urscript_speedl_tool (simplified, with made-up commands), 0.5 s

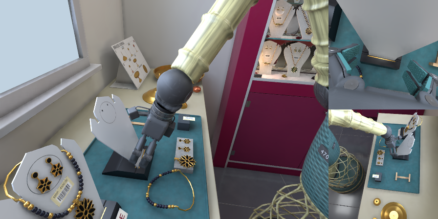R -49 384 418, -35 93 8, 18 -2 98, 112. Base. Camera 457, 2 50 87, 100 -4 0

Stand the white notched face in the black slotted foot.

speedl(in_tool([0.044, 0.005, -0.130, -0.29, -0.29, 0.57]), a=5)
rq_move(91)
set_base([0.000, 0.000, 0.000])
